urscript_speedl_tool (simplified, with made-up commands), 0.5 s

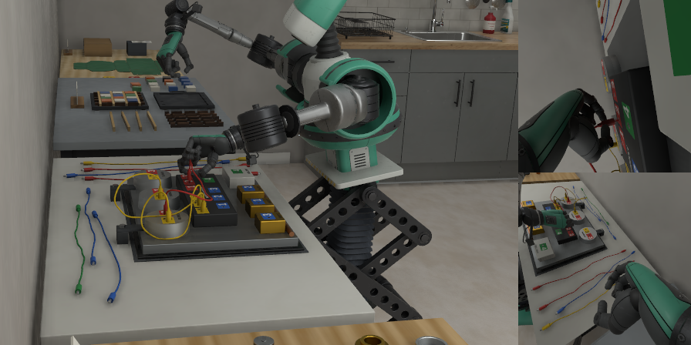R -213 416 2361, 43 90 -5, -59 24 -78, 11, tips 17 28 107, 17 66 108, 6 43 74, -10 40 66, -21 39 60. L -162 593 1925, -43 53 -73, 89 8 -46, 1, tips 17 -34 106, 19 -56 108, 7 -45 65, -10 -42 57, -21 -42 52. Base. Camera 680, 1 29 96, 100 -4 0

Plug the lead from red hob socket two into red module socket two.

right: speedl(in_tool([0.000, 0.000, 0.000, 0.00, 0.00, 0.00]), a=5)
right: rq_move(225)
right: set_thumb([0.000, 0.000, 0.000])
right: set_index([0.000, 0.000, 0.000])
right: set_middle([0.000, 0.000, 0.000])
right: set_ring([0.000, 0.000, 0.000])
right: set_little([0.000, 0.000, 0.000])
left: speedl(in_tool([0.005, 0.000, 0.003, 0.00, 0.00, 0.00]), a=5)
left: rq_move(255)
left: set_thumb([0.003, -0.001, 0.001])
left: set_index([0.001, 0.003, -0.001])
left: set_middle([0.000, 0.000, 0.000])
left: set_ring([0.000, 0.000, 0.000])
left: set_little([0.000, 0.000, 0.000])
set_base([0.000, 0.000, 0.000])
